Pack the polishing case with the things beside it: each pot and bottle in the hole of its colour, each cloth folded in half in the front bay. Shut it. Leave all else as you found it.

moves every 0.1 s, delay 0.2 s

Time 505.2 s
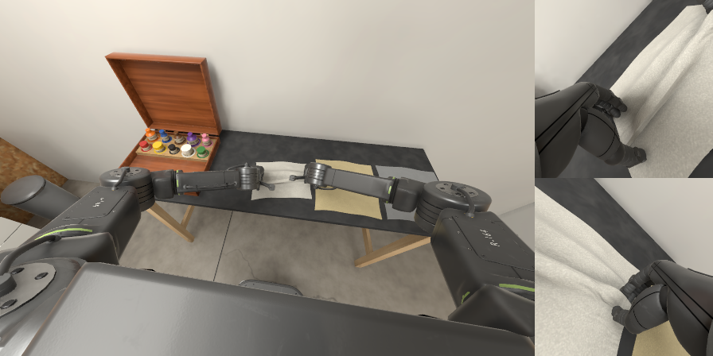C555 R543653355500600500516500599008t514533602i518547603m503561604r490551602l477553592e592579287 L493653353500600504484504401062t513497605i518421606m503422606r489422603l476421590e421586302 E508555

L501499502t500508496
L501500503t501493504m500497500
L501500503t500489506
L500501503
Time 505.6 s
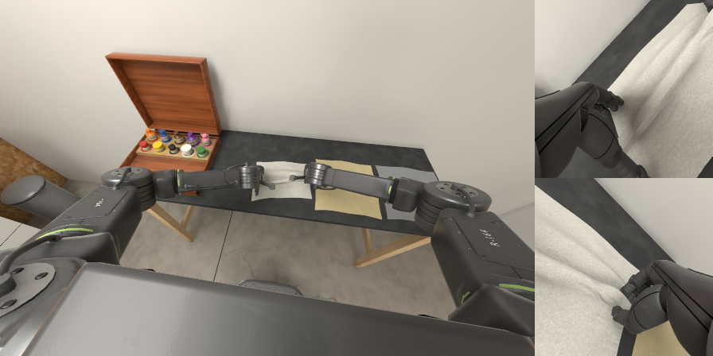C555 R543653355500600500516500599008t514533602i518547603m503561604r490551602l477553592e592579287 L494653354500600503484503401081t513522598i518412605m503411606r489410602l477415587e422586302 E508555

L500501503499500500500t499495502
L500502504m500500499
L500502504t499496501m500499499
L500501504
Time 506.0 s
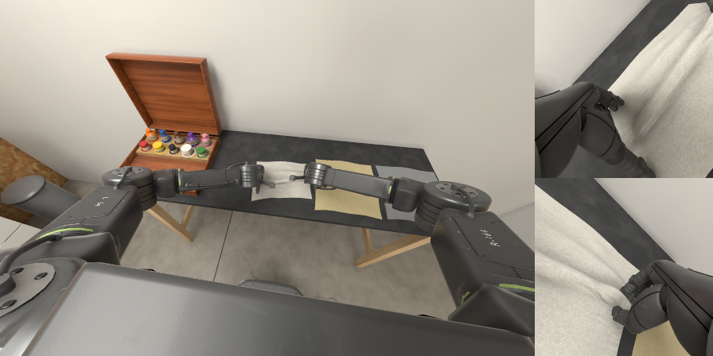C555 R543653355500600500516500599008t514533602i518547603m503561604r490551602l477553592e592579287 L494653355500600503484503401081t513513602i518412605m503411606r489410602l477415587e422586303 E508555

L500501504t499496501m500496500
L501501504499500501500
L501501504m500495500
hold
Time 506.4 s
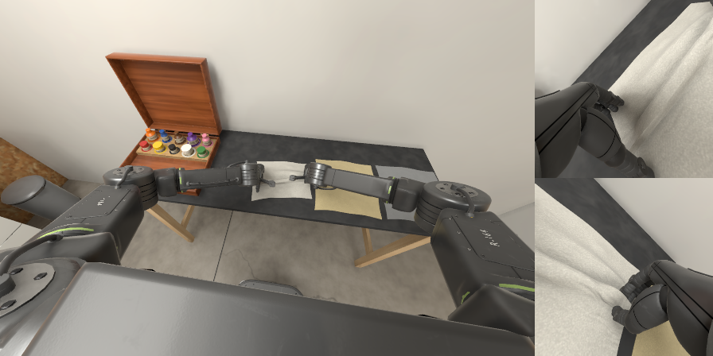C555 R543653356500600500516500599008t514533602i518547603m503561604r490551602l477553592e592579287 L494653356500600503484503401081t513512603i518412605m504413605r489410602l477414587e423586303 E508555

L500502503499500500500t500497501m500495500
L500501504m500494500
Lm500494499
Lt501499500m500493499
